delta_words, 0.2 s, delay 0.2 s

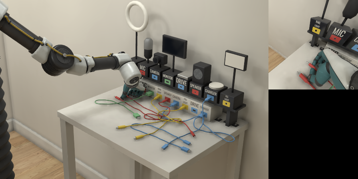R -29 813 1737, -33 91 23, 55 -1 83, 4, tips 18 29 105, 19 54 107, 7 44 74, -10 41 66, -21 39 60. Base. Camera 809, 0 41 91, 100 -1 0

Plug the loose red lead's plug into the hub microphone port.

R left 1 down 3 near 2 tipaway 0 close 4t501513495i502489493m500500497r500500497l500500498 B500500500
